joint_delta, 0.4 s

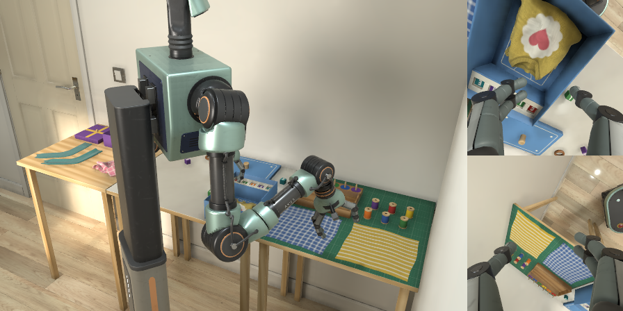R joints -11 12 128 10 -91 -153, 434 -269 1049, 42 0 -91, -85 34 -40, 92, tips 0 -55 146, 12 54 147, -12 54 147. L joints -17 20 114 18 -93 -16, 339 319 938, 5 2 -100, -92 40 -4, 68, tips 0 48 146, 12 -37 147, -12 -37 147. Torso joints 916. Base. Camera -313 -1114 1819, 38 81 -44, 91 -42 0

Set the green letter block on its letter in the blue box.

R500500500499500500501t500500500i500500500m500500500 L456574515543553700475t500483500i500509500m500509500 B500500500
